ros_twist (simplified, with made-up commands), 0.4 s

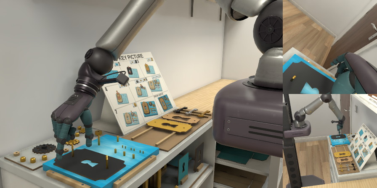R 483 150 72, -2 2 -100, 0 100 2, 56, tips 15 0 124, 15 98 126, 6 43 75, -10 40 66, -21 39 60. Base. Camera 7 582 346, 53 -82 -22, -84 -55 0

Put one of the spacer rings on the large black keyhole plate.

twist: {linear: {x: 0.052, y: -0.031, z: -0.002}, angular: {x: -0.01, y: 0.06, z: 0.00}}
gripper: {position: 0.029}
thumb: {thumb_x: 0.003, thumb_y: 0.034, thumb_z: -0.041}
index: {index_x: 0.003, index_y: -0.042, index_z: -0.047}
middle: {middle_x: 0.000, middle_y: 0.000, middle_z: 0.000}
ring: {ring_x: 0.000, ring_y: 0.000, ring_z: 0.000}
little: {little_x: 0.000, little_y: 0.000, little_z: 0.000}
cmd_vel: {linear: {x: 0.000, y: 0.000}, angular: {z: 0.000}}
